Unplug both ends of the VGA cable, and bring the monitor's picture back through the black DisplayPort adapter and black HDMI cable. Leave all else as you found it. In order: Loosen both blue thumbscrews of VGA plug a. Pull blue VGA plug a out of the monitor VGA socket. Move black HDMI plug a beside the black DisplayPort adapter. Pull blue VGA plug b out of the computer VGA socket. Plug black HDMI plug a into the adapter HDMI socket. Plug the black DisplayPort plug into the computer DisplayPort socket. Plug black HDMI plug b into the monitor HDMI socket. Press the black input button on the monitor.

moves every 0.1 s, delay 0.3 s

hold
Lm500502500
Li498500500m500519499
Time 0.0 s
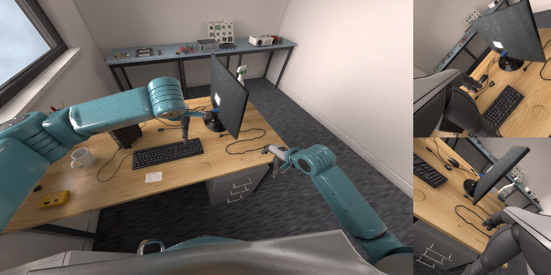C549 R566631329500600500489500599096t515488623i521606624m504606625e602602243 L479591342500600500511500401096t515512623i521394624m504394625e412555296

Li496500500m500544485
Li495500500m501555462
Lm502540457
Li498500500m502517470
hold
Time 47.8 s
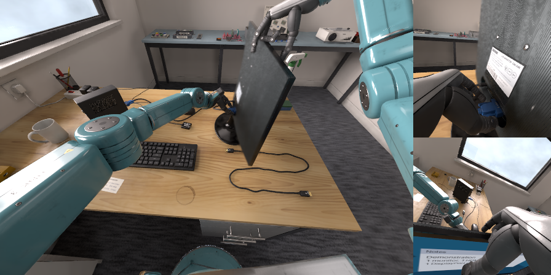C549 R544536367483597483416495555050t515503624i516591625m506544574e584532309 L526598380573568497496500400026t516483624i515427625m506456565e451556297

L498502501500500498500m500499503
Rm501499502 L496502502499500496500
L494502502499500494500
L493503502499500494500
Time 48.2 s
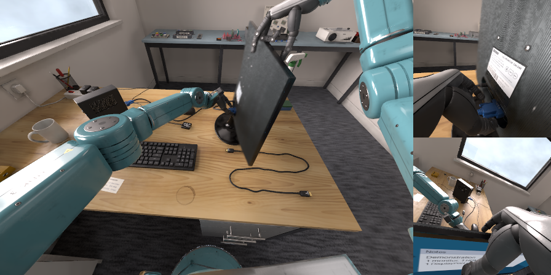C549 R544536367483597483416495555050t515503624i516591625m506544574e584532309 L525598380574567497496500400027t515483624i515425625m506457573e450556297

L494503502500500494500
L494503502499500494500
L494503502499500494500
L494502502499500494500
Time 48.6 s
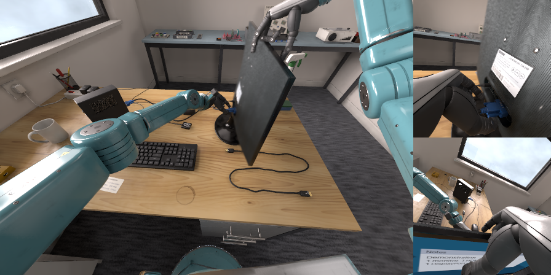C549 R544536367483597483416495555049t515503624i516591625m506543574e584532309 L523598381579561497496500400027t515482624i515425625m506456574e447560297

L494503502500500494500
L496503502500500496500
L499502501
hold
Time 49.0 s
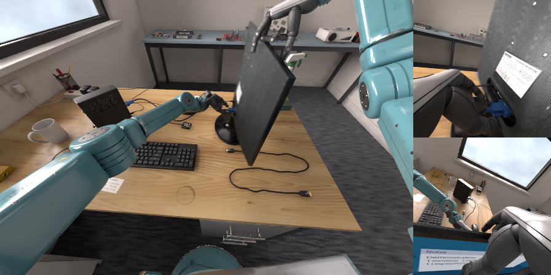C549 R544536367484597483416495554050t515503624i516591625m506543574e584532309 L520598381584554496496499400026t515482624i515425625m506456574e445564296

hold
L502502501500500499500
L505501500503501499500t500498500i500502500e500501500
L510501498506501499500t501492499i501509499m500500498e499502499
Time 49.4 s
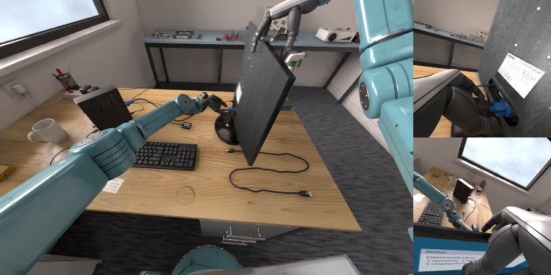C549 R544536367484597483416495554050t515503624i516591625m506543574e584532309 L520598381586552497496500400026t515482624i515425625m506456574e444564295

L512500497507501498500t500498500i500502500m500500501e500505498
Rm500500501 L511501497506501498500t500492499i501508499m500500499e501506498
L507501498504501499500t500502501i500496501m500500502
hold
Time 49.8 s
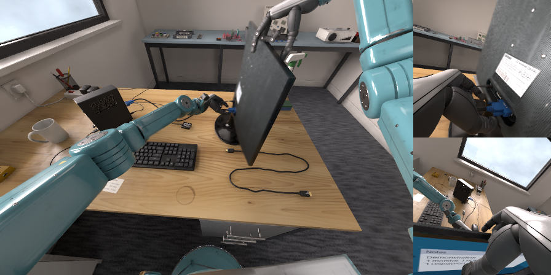C549 R544536367484597483416495554049t515503624i516591625m506543574e584532309 L522598380586551499495506400020t515479624i516430625m506456573e444566295

L502502501t500504501i499495500
hold
Lm500500502
Rm500499502 Lt500495500i500503500m500500501
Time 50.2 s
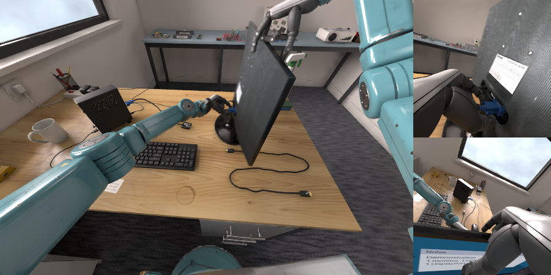C549 R544536367483597483416495555050t515503624i516591625m506543574e584532309 L524598379587549500494511401022t515479625i516427626m506456574e444567295

Lt500493499i500504500
Li500504500
Lt500498500i500504500
Lt500501500i500504500
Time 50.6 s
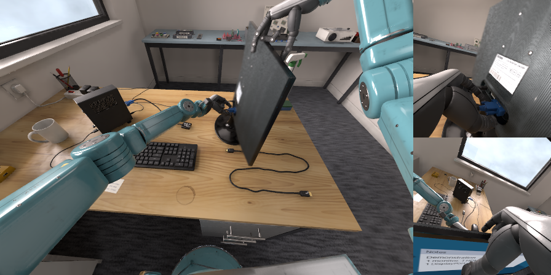C549 R544536367483597483416495555049t515503624i516591625m506543574e584532309 L524598379587549500494511401019t515477625i515429625m506457574e444567295

Li500504500
Li500504500
Li500502500
Rm500500502 Lt501488497i501510497m500500499
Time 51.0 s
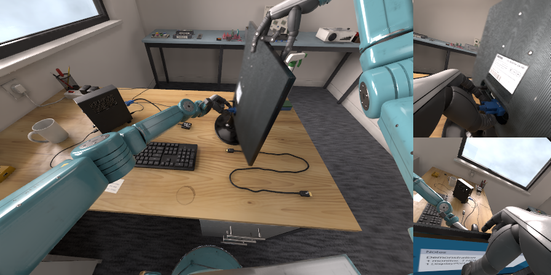C549 R544536367484597483416495555049t515503624i516591625m506543574e584532309 L524598379587549500494511401017t515477624i515434626m506456574e444567295

Lt502476493i503521492m500500497
Lt503468489i505529488m500500497
Lm500500497
Lm500500497
Li505527488m500500497
Rm500500501 Lt506474490i505528488m500500497
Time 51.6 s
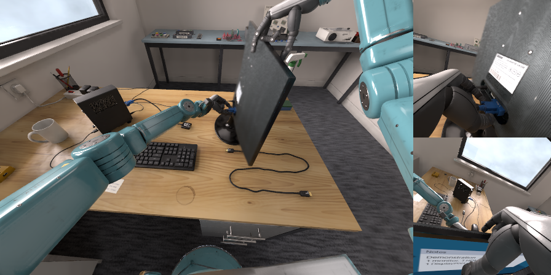C549 R544536367484597483416495554049t515503624i516591625m506543574e584532309 L524598379587550500494511401008t512470623i515437624m507456571e444567294

L501499501499500500500
L501497501496500500500
L501496501492500500500t506473490i504529488m500500497
Rm500500502 L501496501490500500500
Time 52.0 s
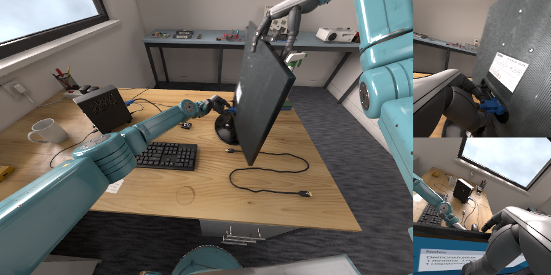C549 R544536367484597483416495554050t515503624i516591625m506543574e584532309 L524599379587550500495510401008t512469623i516437625m507455569e444567294

L501496501491500500500
L501495501494500499500t507473490i504529487m500500497
hold
hold
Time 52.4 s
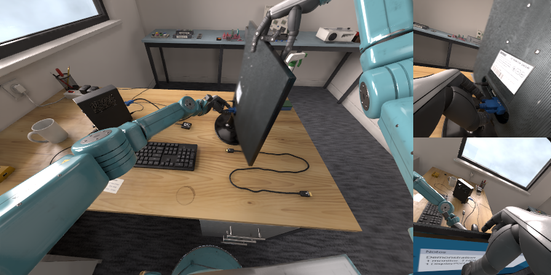C549 R544536367483597483416495554050t515503624i516591625m506543574e584532309 L524599378586551495495498400005t511467623i517439625m506454567e446563295

hold
L501494502496500499500t508474490i505528487m500501498
L501494503492500500500
L501494503491500500500
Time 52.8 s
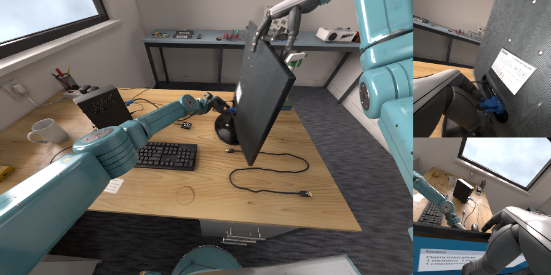C549 R544536367483597483416495554050t515503624i516591625m506543574e584532309 L524599378586550493495496400004t510466622i516440624m506453566e446563295

L501494503492500500500
L501494502494500500500
hold
Lt511475490i504529487m500501498
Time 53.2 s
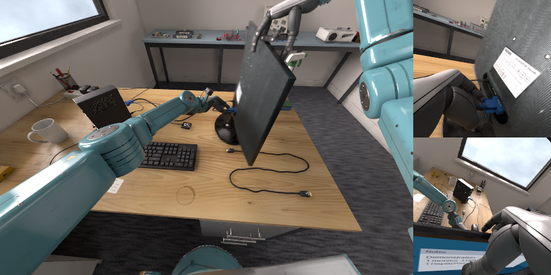C549 R544536367483597483416495554050t515503624i516591625m506543574e584532309 L524599378586550487494484401002t507465622i517440625m506454565e453560295

L501494502500500499500
hold
L501494501t511474489i505529486
Rm501501503
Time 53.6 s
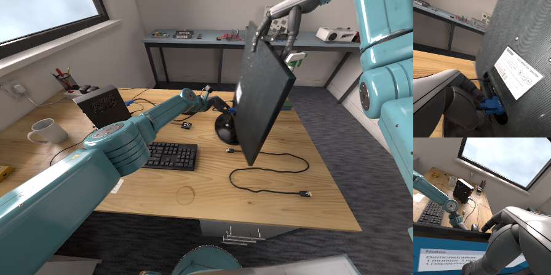C549 R544536367483597483416495554050t515503624i516591625m506543574e584532309 L524599378586550486495482402002t507464622i517441625m506454564e454559295

hold
hold
L501494503497500499500
L501494502495500500500e525488497
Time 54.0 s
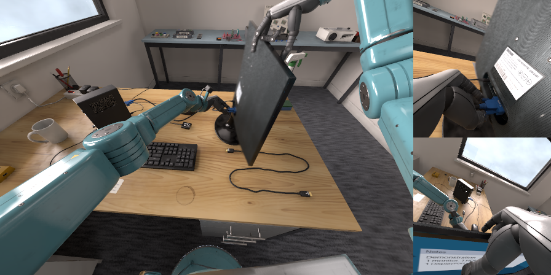C549 R544536367483597483416495554050t515503624i516591625m506543574e584532309 L524599378586550487495483402001t506464622i516441625m506454564e454559295

L501495501496500500500e515491498
Le504495500
Rm500500503 L501494501499500499500
Lt511482493i506530486
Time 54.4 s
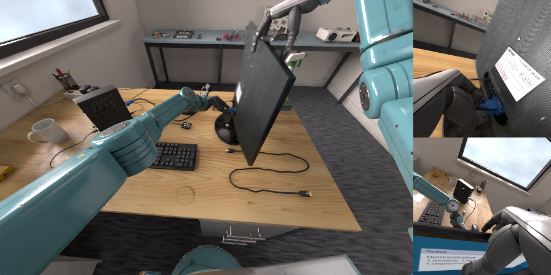C549 R544536367483597483416495554050t515503624i516591625m507544574e584532309 L524599379586549485495478402000t505461621i516441625m506454564e460557295

hold
Lt511481492
hold
L502494502502500499500t511491497i504520491m500501501e485502503
L502494501505500499500t509510503i501500498m500501504e471507505
L502495499507500499500t507522504i499485500m500501506e471507505
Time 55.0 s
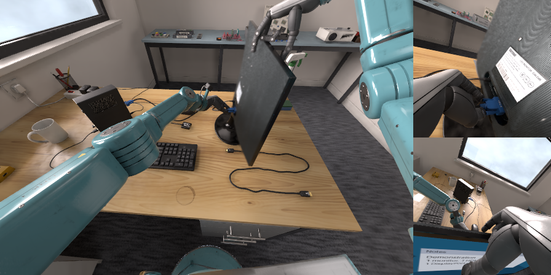C549 R544536367483597483416495554050t515503624i516591625m506543574e584532309 L524599379586549485495478403000t506456620i516441626m506454564e460557295

L502495499507501498500t508525504i498483500m500501509e479506502
L503496499507501498500t510526503i498484500m500501508e485506500
L504499500508500499500t513520501i499494500m499500507
L501502501509500499500t504504500i499500500m499500505
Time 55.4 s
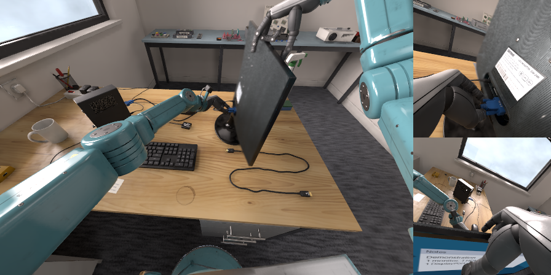C549 R544536367484597483416495554049t515503624i516591625m506543574e584532309 L524598379586550489495486401005t505465621i516433625m507456568e450560296

Rm499500502 L500502501509500499500t500497500i500502500
Lt498494500
L500502502502500500500m500499502
hold
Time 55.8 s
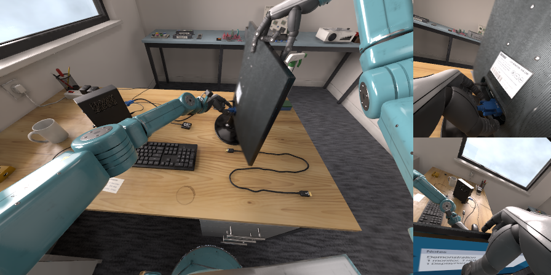C549 R544536367484597483416495554050t515503624i516591625m506544574e584532309 L524597379587549494495498400031t517487624i515423625m506457575e445563296

Rm500499502
L502502502499500501500m500499501
L507502501499500506500
Rm501499502 L512501501499500512500m500499501
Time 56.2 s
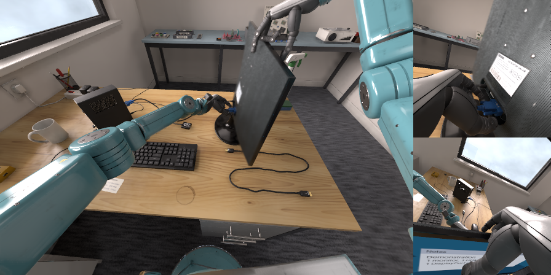C549 R544536367484597483416495555050t515503624i516591625m506544574e584532309 L524597379587550496495502400026t516482624i515424625m506457576e444564296

L515501501499500514500m500499501
L514500502500500513500m500499500
Rm500500502 L509501502500500509500
Lt500502501m500500499
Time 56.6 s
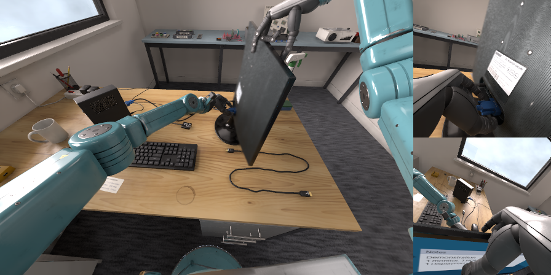C549 R544536367484597483416495555049t515503624i516591625m506543574e584532309 L527598378581559496495500400026t515482624i515424625m506456576e449557297

hold
Lt499504501
Lt499500501i500502500
Lt499497500i500505500
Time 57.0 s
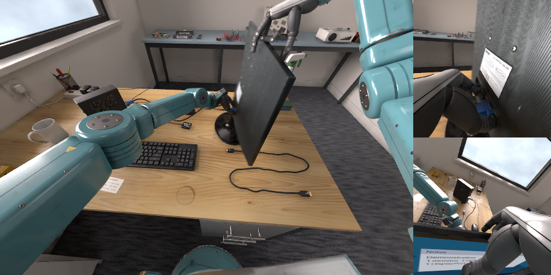C549 R544536367484597483416495555049t515503624i516591625m506543574e584532309 L529597379574567496495500400024t515479624i515424625m506456575e453554297

Lt500501500
Li500505500
Li500505500
Li500505500
Rm500500501 Li500505500
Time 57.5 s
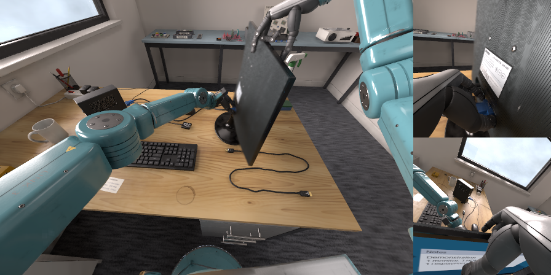C549 R544536367484597483416495555049t515503624i516591625m506543574e584532309 L529597379574567496495500400020t515478624i515428625m506456575e453554297

Lt500501500i500501500
Lt501487497i502513496m500500498
Lt502473492i504526490m500500497
Lt503464486i506535483m500500497
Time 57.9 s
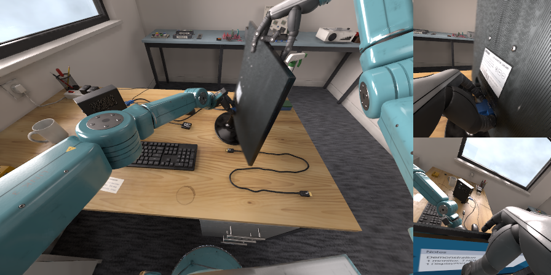C549 R544536367484597483416495555050t515503624i516591625m506543574e584532309 L530597379574567496495500400016t516476623i515434625m506456574e453554297

Lm500500497
Lt504464487i507535484m500500497
Lt503468489i505532486m500500497
Lt503465486i506535483m500500497
L500502502t504465486m500500497
L499502502m500500497
L497502502m500500497
L495502502
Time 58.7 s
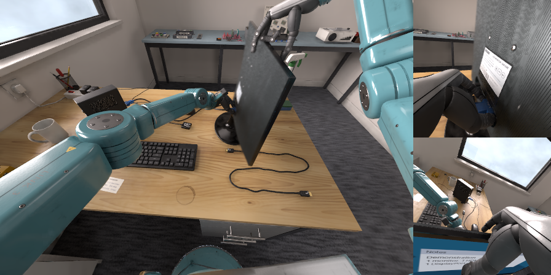C549 R544536367483597483416495555050t515503624i516591625m506543574e584532309 L529598379574567496495500400015t516475624i516434625m506456567e453554297

Rm501500502 L493502503t502468489i505533486m500500497
L492502503t502465486i505536483m500499498
L490502503
L488502504t502467486i506537482
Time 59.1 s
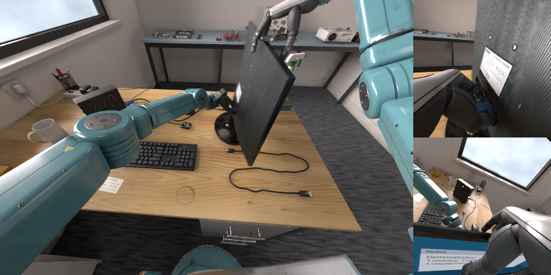C549 R544536367484597483416495554050t515503624i516591625m506544574e583532309 L529598378574567496494500400015t517474624i516433625m506456564e451554297

L487502505
Rm500499501 L485501505
L483501505
L482501505
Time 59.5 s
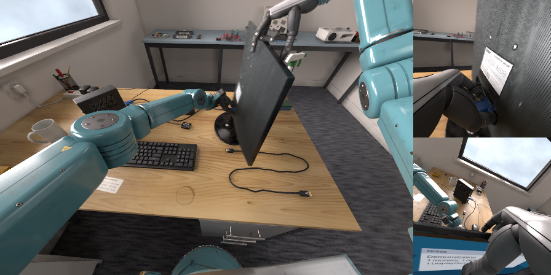C549 R544536367484597483416495554050t515503624i516591625m507544574e583532309 L528598378575567496494500400015t518473624i517432626m506455563e450554298

Rm500498501 L499501501500500500500
hold
hold
hold
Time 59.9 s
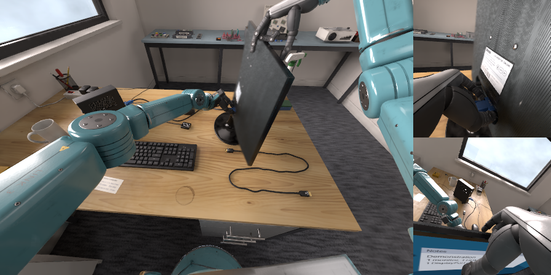C549 R544536367484597483416495554050t515503624i516591625m506544574e583532309 L528598378575566496494501400014t518473624i516432626m506455563e450554297

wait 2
Rm500500502 L493502503
L491502505
L489502506
L487502507t502467486
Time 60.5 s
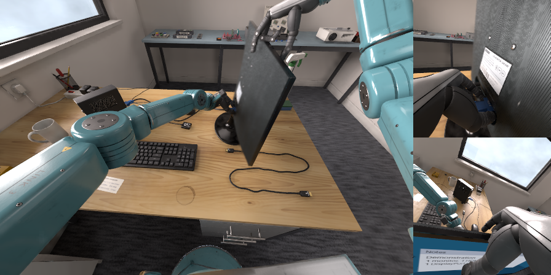C549 R544536367484597483416495554049t515503624i516591625m506543574e583532309 L529598378575566496494501400014t517472624i516432626m506455563e450555297

Rm501500501 L487503508
L486502508
L486502508
Rm500499501
